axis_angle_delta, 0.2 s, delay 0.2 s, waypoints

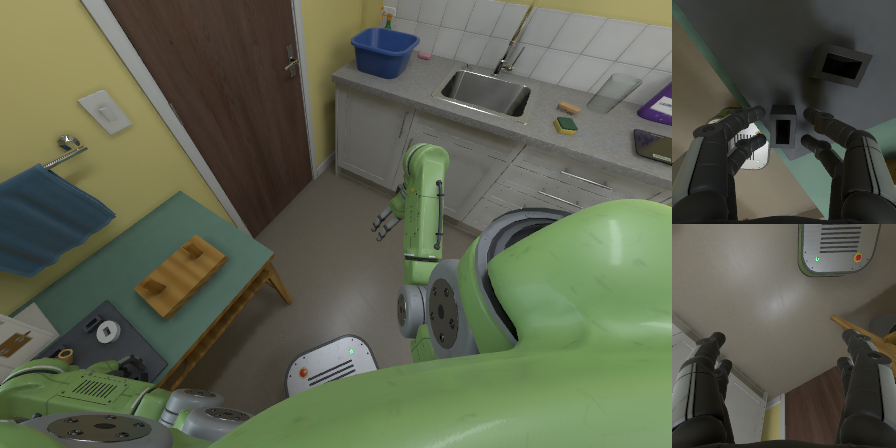R 381 -342 218, 0 0 -100, 0 100 0, 126, tips 18 -74 147, 18 74 147, -18 74 147, -18 -74 147. L 275 519 34, 0 0 -100, 100 9 0, 42, tips 18 29 146, 18 -29 147, -18 -29 146, -18 29 147. Base. Camera 97 -24 808, 51 -20 -84, -36 -93 0

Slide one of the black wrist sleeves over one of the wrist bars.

right position: 0.0 0.1 0.0; rotation: 0.36 -0.93 -0.01 0.1
left position: 0.0 0.1 0.1; rotation: 0.34 -0.59 0.73 0.3; gripper: 2.9; thumb: 0.0 -0.8 0.0; index: 0.0 0.9 0.0; middle: 0.0 0.8 0.0; ring: 0.0 -0.9 0.0
base: 0.0 -0.1 0.0
